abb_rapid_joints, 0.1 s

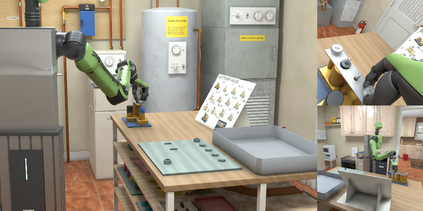R joints 31 29 85 -91 46, 589 -436 954, 2 1 -100, 57 -82 0, 16, tips 13 30 124, 25 57 124, 12 66 125, -10 40 59. Torso joints 743. Base. Camera -1960 -486 1401, 98 -2 -18, -2 -100 0
MoveAbsJ [30.7,29.3,85.1,-90.8,46.3], vmax, fine, tool0;
g_MoveTo 15.7;
Set_thumb [13.1,30.4,123.7];
Set_index [25.1,56.6,124.0];
Set_middle [12.2,65.7,125.1];
Set_ring [-9.7,40.4,59.1];
Set_torso [743.1];
Set_base [0.0,0.0,0.0];

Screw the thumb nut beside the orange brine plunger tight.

MoveAbsJ [28.1,30.5,87.7,-91.6,59.9], vmax, fine, tool0;
g_MoveTo 1.0;
Set_thumb [20.6,70.8,101.9];
Set_index [20.8,41.7,117.0];
Set_middle [5.1,41.3,113.0];
Set_ring [-9.7,40.8,58.1];
Set_base [0.1,0.0,0.1];
